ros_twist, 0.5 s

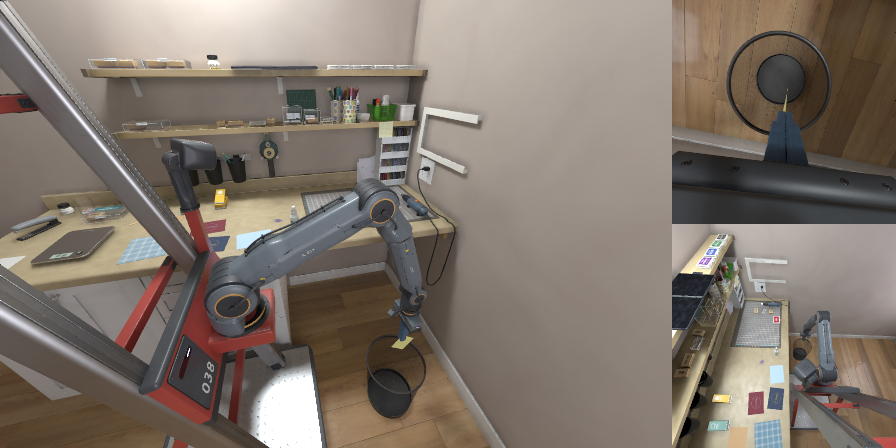R 666 44 430, 0 0 -100, -8 100 0, 0. Camera 262 -495 1351, 19 84 -51, 97 -22 -1

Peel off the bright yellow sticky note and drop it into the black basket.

twist: {linear: {x: -0.002, y: -0.009, z: -0.039}, angular: {x: -0.01, y: 0.00, z: -0.01}}
gripper: {position: 0.000}
